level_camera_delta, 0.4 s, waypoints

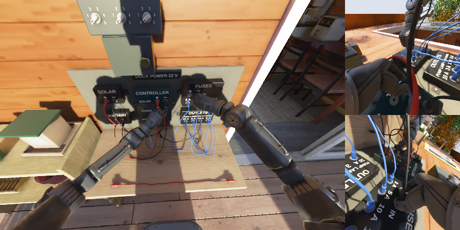R 126 375 475, -6 22 97, -100 0 -6, 10, tips 13 23 105, 13 54 106, 6 36 62, -8 34 55, -18 33 50. L -37 470 465, 47 30 83, -49 87 -4, 5, tips 13 -26 104, 13 -52 105, 5 -37 62, -8 -34 56, -18 -33 50. Base. Camera 654, 0 72 70, 100 0 0

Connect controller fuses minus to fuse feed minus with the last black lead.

R500500499500500500490t500507500i501491500m500501499r500500500l500500500 L500500500500500500501t500500500i500500500m500499500r500500500l500500500 B500500500
